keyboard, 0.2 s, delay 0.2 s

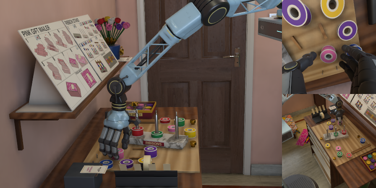R -126 628 1532, -9 100 3, -53 -2 -85, 76, tips 0 -52 176, 30 47 178, 0 48 178, -30 47 178. Camera 680, -1 25 97, 100 4 0

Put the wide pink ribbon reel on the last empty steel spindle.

> a1 f2 x25 thumb 0 7 0
